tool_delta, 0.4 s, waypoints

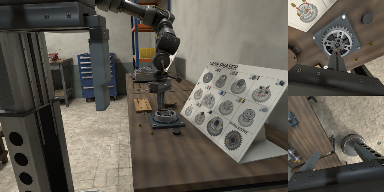R -108 56 200, 0 100 0, -99 0 10, 110. L 69 280 799, 0 100 1, -63 0 -78, 4. Base. Camera 352, -1 27 96, 100 3 0

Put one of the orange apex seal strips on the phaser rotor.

R500500500 L500500510499500500496 B500500500
